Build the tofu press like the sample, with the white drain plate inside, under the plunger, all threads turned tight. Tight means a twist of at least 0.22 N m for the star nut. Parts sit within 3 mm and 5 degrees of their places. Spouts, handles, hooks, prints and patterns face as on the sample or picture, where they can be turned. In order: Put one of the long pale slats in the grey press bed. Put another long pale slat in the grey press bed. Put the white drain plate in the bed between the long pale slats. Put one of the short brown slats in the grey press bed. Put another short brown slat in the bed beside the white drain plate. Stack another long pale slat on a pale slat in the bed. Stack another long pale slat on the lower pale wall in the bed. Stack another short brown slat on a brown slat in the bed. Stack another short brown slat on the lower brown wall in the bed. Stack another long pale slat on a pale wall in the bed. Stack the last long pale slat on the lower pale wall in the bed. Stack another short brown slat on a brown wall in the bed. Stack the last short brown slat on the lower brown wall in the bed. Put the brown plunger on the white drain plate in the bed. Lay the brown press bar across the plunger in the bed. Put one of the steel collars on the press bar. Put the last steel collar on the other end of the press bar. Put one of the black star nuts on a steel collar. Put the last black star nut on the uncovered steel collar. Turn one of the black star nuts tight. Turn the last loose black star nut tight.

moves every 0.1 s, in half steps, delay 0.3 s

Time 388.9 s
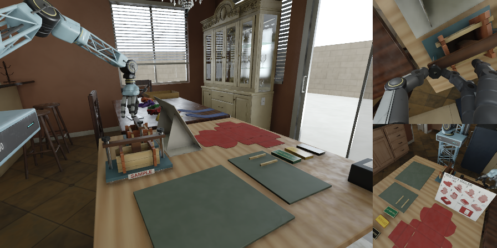C517 R413567545500600500483500401026t500474676i530595676m500524678r470595676e355447458

hold
R500498498500498500500t500510497m500485495
R500498498500494500500t500504499m500494498
R500498498500490500500t500499500m500501500
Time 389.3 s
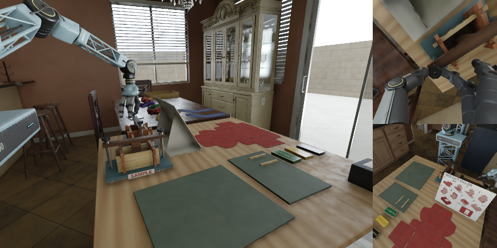C517 R413567545500600500474500404026t500474676i530595676m500524678r470595676e354448458

R500498498500484500500
R500498500500464500500t500499500m500501500
R500500500500442500500m500501500e511492497
R500500498500422500500t500498500m500502500
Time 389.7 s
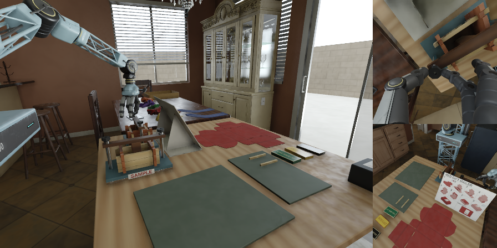C517 R413567545500600500478500402029t500473676i530595676m500525678r470595676e355448458

R498500500500410500500t500494500i500507497m500506500r500507497
R500498500500404500500t500493500i500516491r500516492
R502498499500404500500t500495500i500517490m500504500r500517491
R500498500500404500500t500499500i500516490r500516490
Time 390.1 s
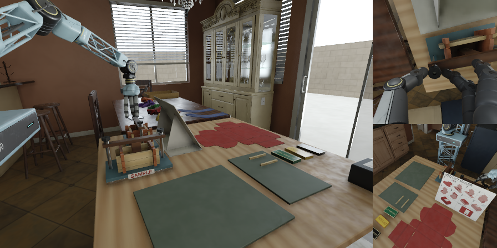C517 R413567545500600500531500405034t500470676i530596676m500527678r470595676e359445457

R500500498500404500500i500514490r500515489
R500500500500402500500i500511492r500513490
R500498500500402502500i500508493e531488491
R500498498500404502500i500505496
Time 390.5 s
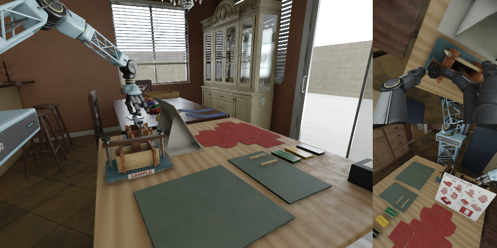C517 R413567545500600499584499446042t500466676i530616664m500531678r470615665e366441455

R500500498500404500500
R500500498500404500500r500501499
R500498500500404500500
R500498500500402502500
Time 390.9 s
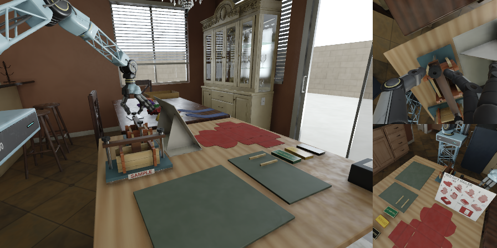C517 R413567545500600499600500504042t500466676i530624657m500531678r470624658e371439454

R502500499500400502500
R502500499500400500500
R500500500500400500500
R498498500500400500500
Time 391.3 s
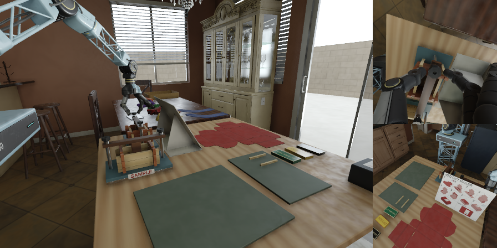C517 R413567545500600499567501574042t500467676i530625657m500531678r470625657e381437451

R500500498500398502500
R500500498500398502500
R500500498500400500500e533502492
R500500500500400500500
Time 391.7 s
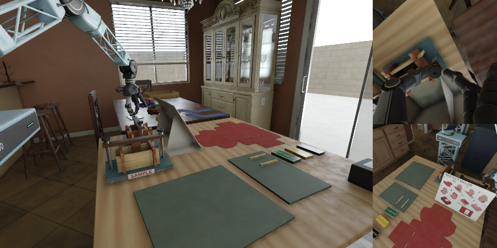C517 R413567545500600500502500600042t500467676i530625657m500531678r470625657e390436449

R500498500500400500500
R502500499500400500500
R500500498500400500500
R498500500500400500500
